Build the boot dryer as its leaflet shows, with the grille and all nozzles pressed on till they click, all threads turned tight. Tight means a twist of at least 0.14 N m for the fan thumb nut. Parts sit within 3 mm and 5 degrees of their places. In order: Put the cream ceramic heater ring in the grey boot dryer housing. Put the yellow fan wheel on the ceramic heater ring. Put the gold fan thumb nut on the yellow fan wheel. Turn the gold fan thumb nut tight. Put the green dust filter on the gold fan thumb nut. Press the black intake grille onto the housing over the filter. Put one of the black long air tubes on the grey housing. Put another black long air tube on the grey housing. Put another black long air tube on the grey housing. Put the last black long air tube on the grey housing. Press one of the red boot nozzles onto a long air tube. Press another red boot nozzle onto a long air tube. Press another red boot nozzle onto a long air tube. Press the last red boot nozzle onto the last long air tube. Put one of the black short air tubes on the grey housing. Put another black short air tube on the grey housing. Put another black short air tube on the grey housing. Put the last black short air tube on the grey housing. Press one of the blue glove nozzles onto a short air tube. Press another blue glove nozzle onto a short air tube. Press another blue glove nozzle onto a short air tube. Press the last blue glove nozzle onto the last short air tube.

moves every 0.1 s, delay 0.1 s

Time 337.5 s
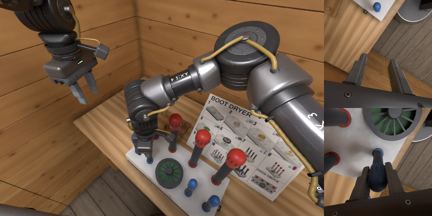C546 R487634317500600500496500400027e540534316 L446571331500600500469500405039e391491303

hold
hold
R501498500
R501491499
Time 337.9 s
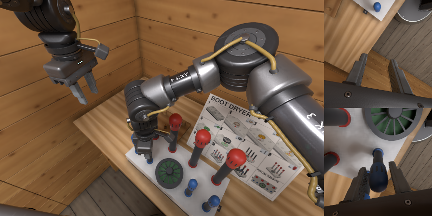C546 R487634317500600500496500400040e540534316 L446571330500600500469500405039e391491303

R500481499
R500469500
R501459500
R503452500
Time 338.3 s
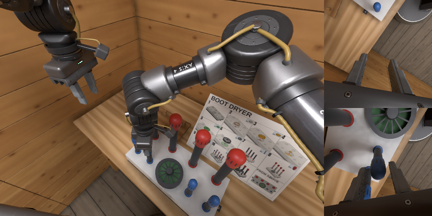C546 R487625317500600500496500400040e542529316 L446571330500600500469500405039e391492303

R506447500e512461489
R513447499e518460488
R521449498500500500540
R530453498500500500540
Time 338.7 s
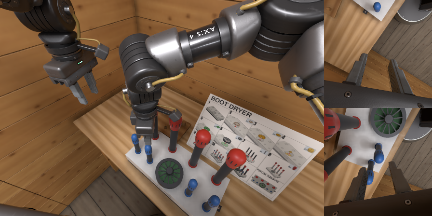C546 R490604317500600500496500400040e547515312 L446572331500600500469500405039e391492303

R538460498500500500540
R545466497500500499540
R549473497499500499540
R553479496499500500540e552484486
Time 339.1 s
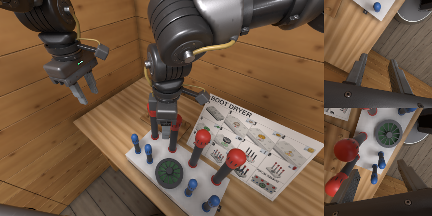C546 R506588316500600501496501400077e563503307 L446572330500600500469500405039e391492303

R555484496e554486483
R556487496e551483477
R557488496e550485475
R556489496e549490474
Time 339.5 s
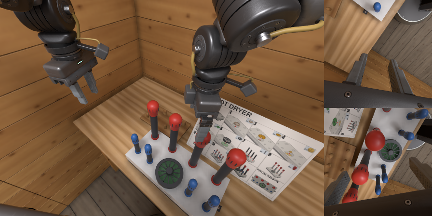C546 R528581314499600500496500400110e584496300 L446571330500600500469500405039e391492302

R555489496
R556489496
R556489497e543495467
R556490496e537492463
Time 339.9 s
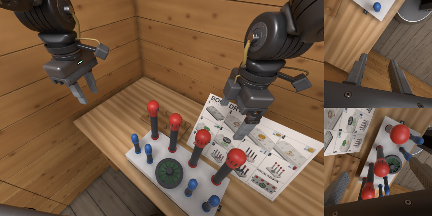C546 R551577312499600500496500400110e605494289 L446571330500600500469500405039e391491303

R553489496e532494464
R547490496500500499500e526493466
R541491497e520494470
R532493498e514497478
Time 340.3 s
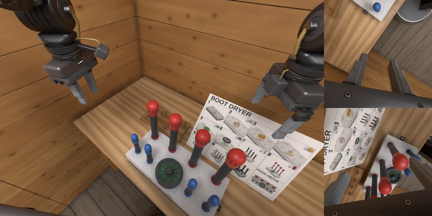C546 R571573311499600500496500400110e619492274 L446571331500600500469500405039e390492303

R523495499
R513498500
R505499500
hold
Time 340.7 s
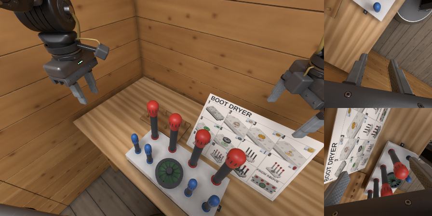C546 R579571310500600500496500400110e624491267 L446571330500600500469500405039e390491303

hold
hold
hold
hold
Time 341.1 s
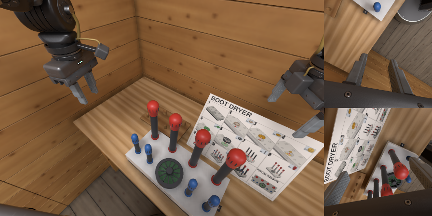C546 R580571310500600500496500400110e625491267 L446571331500600500469500405039e391491303

hold
hold
hold
hold
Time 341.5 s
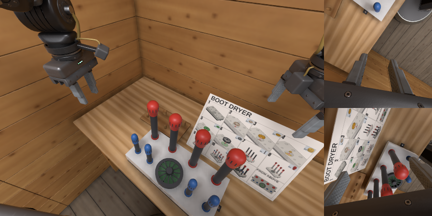C546 R579571310500600500496500400110e624491267 L446571330500600500469500405039e391491303

hold
hold
hold
hold
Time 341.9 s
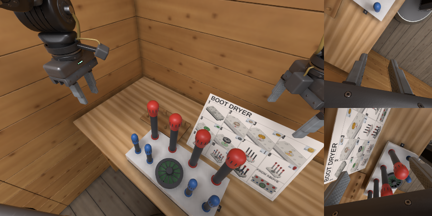C546 R579571310500600500496500400110e624491267 L446571330500600500469500405039e391491303

done
